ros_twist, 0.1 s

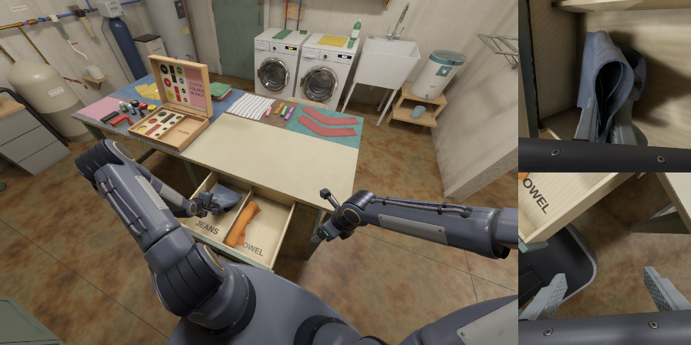R 368 -70 943, 9 14 -99, 86 -50 1, 90. L 392 433 765, 66 0 -75, -75 0 -66, 14. Base. Head 24 50. Camera 43 33 1564, 59 26 -77, 41 -91 0

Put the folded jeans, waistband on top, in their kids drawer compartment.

right_twist: {linear: {x: 0.000, y: 0.000, z: 0.000}, angular: {x: 0.00, y: 0.00, z: 0.00}}
right_gripper: {position: 0.090}
left_twist: {linear: {x: -0.022, y: 0.000, z: -0.013}, angular: {x: 0.01, y: 0.08, z: 0.00}}
left_gripper: {position: 0.008}
cmd_vel: {linear: {x: 0.000, y: 0.000}, angular: {z: 0.00}}
head: {pan: 0.00, tilt: 0.00}
